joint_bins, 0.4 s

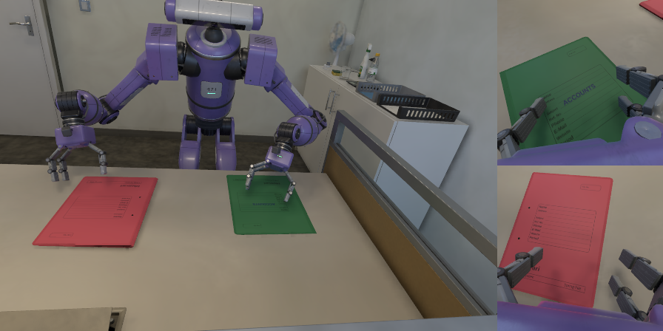R joints 13 43 34 123 -120 86 12, 476 -409 58, 50 18 -85, -3 -97 -23, 128. L joints 21 53 -4 132 -140 59 24, 521 193 34, 62 -35 -70, -36 -92 14, 128. Torso joints 362. Camera 1353 -28 609, -86 15 -48, 12 99 10

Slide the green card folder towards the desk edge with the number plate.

118 120 173 144 170 135 134 255 128 128 127 128 127 129 129 255 129
